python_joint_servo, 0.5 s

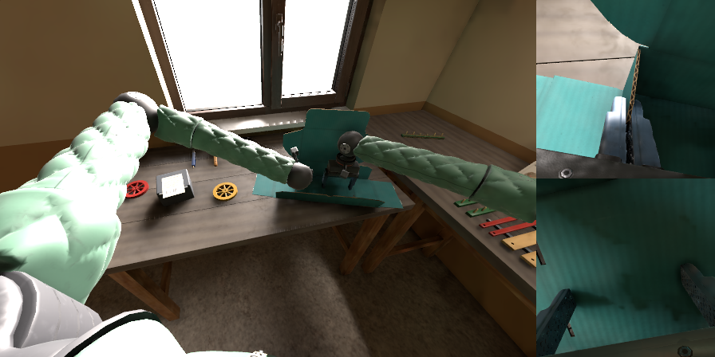R joints 77 33 -90 95 79 -84 51, 797 -77 15, 0 0 -100, -21 98 0, 100. L joints 89 35 -113 117 24 -80 -72, 786 99 52, 78 13 -61, 16 -99 0, 3. Torso joints 588. Base. Head 17 42. Camera 137 25 604, 71 22 -67, 29 -96 0
right.servo_j([1.351, 0.570, -1.570, 1.661, 1.370, -1.468, 0.889])
right.gripper.move(0.100)
left.servo_j([1.557, 0.619, -1.979, 2.038, 0.420, -1.394, -1.250])
left.gripper.move(0.003)
torso.move(0.588)
base.move(0.000, 0.000, 0.000)
head.move(0.298, 0.733)

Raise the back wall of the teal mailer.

right.servo_j([1.401, 0.621, -1.556, 1.731, 1.415, -1.509, 0.533])
right.gripper.move(0.064)
left.servo_j([1.555, 0.620, -1.979, 2.030, 0.434, -1.380, -1.260])
left.gripper.move(0.000)
torso.move(0.587)
head.move(0.296, 0.733)
